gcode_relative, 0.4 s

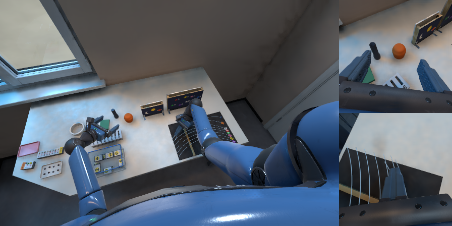R 471 -177 34, -29 56 -78, 89 46 0, 0. L 579 194 168, 69 -51 -51, -67 -72 -17, 94. Base. Head -16 57. Camera 98 -19 893, 52 -15 -84, -28 -96 0

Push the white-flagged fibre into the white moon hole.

T1 G91 G1 X2.3 Y-8.5 Z43.8 A4.4 B-8.8 C-1.6 S0.0
